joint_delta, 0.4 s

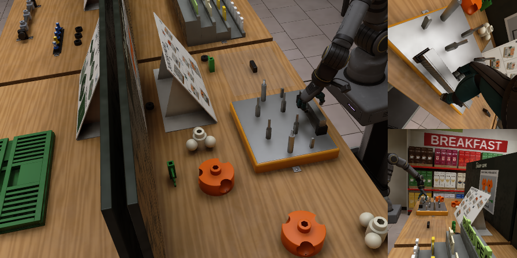R joints -10 8 25 119 -27 55 54, 357 146 93, -42 -19 -89, 90 -17 -39, 35, tips 12 15 105, 18 64 106, 3 63 105. Torso joints 505. Base. Camera 967 1033 949, -16 -72 -67, -96 28 -8

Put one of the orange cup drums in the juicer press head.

R501499501462512535479501t500500500i500500500m500500500
